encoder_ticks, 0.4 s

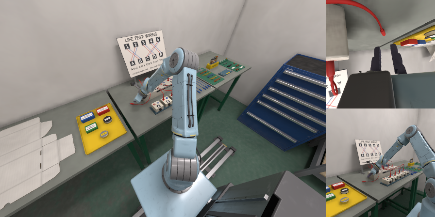R joints 42 45 35 107 35 18 79, 630 -71 918, 49 41 -77, -64 77 0, 21. Torso joints 512. Base. Camera 3 137 1498, 54 -40 -74, -60 -80 0
2527,2555,2449,3265,2446,2256,2947,21,512,0,0,2048

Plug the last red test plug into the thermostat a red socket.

2492,2606,2452,3247,2492,2174,2969,21,512,0,0,2048
